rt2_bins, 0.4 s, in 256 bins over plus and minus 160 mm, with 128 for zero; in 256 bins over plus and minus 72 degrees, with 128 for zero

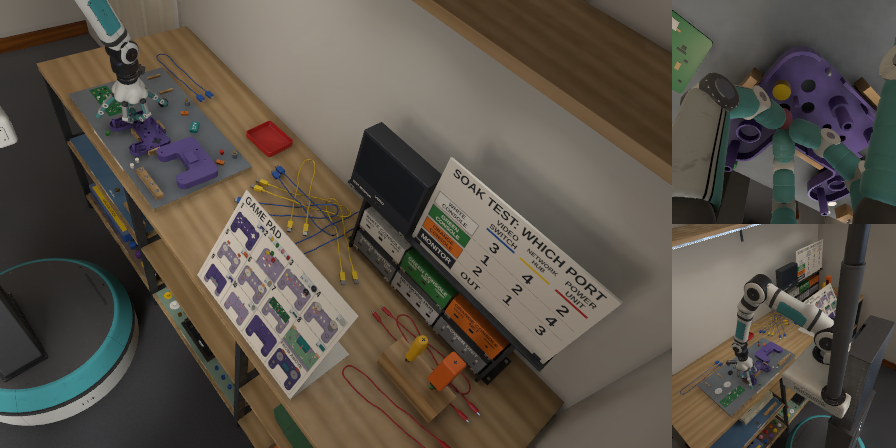R 532 136 848, 0 0 -100, -24 -97 0, 8, tips 0 -12 133, 107 -34 135, 7 9 133, -7 10 133, -102 -33 138. Base. Camera 40 -1109 1983, 51 37 -78, 73 -66 17

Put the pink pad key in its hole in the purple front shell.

0 128 128 121 128 128 128 246 128 127 129 128 128 128 129 130 129 127 129 129 128 128 128 128 128 128
